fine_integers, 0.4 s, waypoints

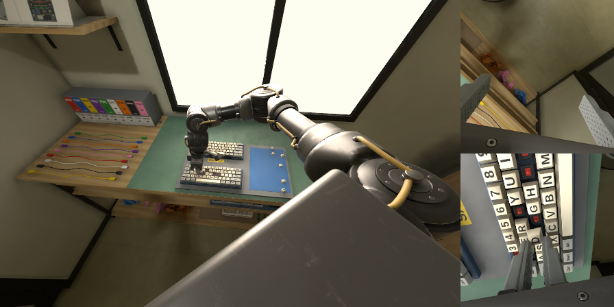R 543 -136 851, 8 12 -99, -83 55 0, 13. L 432 451 1195, 0 0 -100, 0 100 0, 110. Head -33 50. Camera 115 -40 1458, 54 -35 -77, -54 -84 0
54307,-13562,85123,-14210,26517,1068,1327,43187,45084,119451,5,-31413,10,11000,-5690,8740

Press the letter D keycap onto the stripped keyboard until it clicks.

54517,-12846,84408,-13148,27035,988,357,43159,45006,119495,20,-31413,6,11000,-5683,8740
